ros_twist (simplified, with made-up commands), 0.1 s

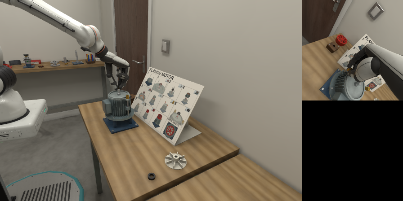R 583 5 196, 5 -8 -100, 92 40 2, 0, tips 21 53 176, 34 79 178, 8 71 175, -14 58 81, -31 59 73. Base. Camera 459 -889 512, 30 86 -41, 95 -32 3

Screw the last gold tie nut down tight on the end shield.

twist: {linear: {x: -0.004, y: 0.005, z: 0.000}, angular: {x: 0.04, y: 0.02, z: -0.53}}
gripper: {position: 0.000}
thumb: {thumb_x: 0.000, thumb_y: 0.000, thumb_z: 0.000}
index: {index_x: 0.000, index_y: 0.000, index_z: 0.000}
middle: {middle_x: 0.000, middle_y: 0.000, middle_z: 0.000}
ring: {ring_x: 0.000, ring_y: 0.000, ring_z: 0.000}
little: {little_x: 0.000, little_y: 0.000, little_z: 0.000}
cmd_vel: {linear: {x: 0.000, y: 0.000}, angular: {z: 0.00}}
